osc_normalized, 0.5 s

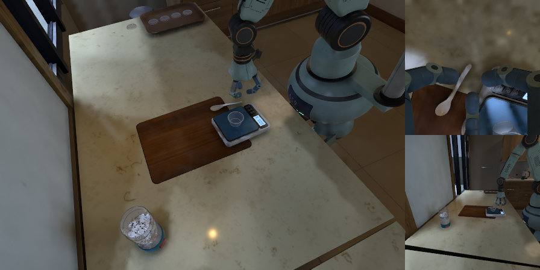R 260 -60 54, -7 2 -100, 10 99 1, 29, tips 0 -27 133, 18 10 133, -18 10 133. Camera 606 503 659, -17 -58 -79, -92 38 -8

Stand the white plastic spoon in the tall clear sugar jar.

[0.009, -0.023, -0.061, 0.007, -0.009, 0.115, 0.73, 0.000, 0.024, -0.005, -0.017, -0.009, -0.010, 0.014, -0.005, -0.010]
